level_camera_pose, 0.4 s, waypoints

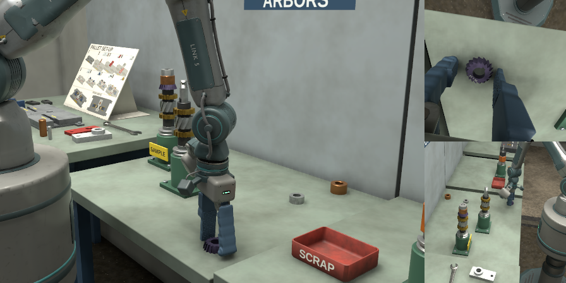R -7 458 955, -5 100 8, -47 -9 88, 69. Base. Camera 473, 0 26 97, 100 0 0
R498614489495600508453491588069 B500500500

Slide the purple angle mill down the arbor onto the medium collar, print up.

R498615489496600508453491588069
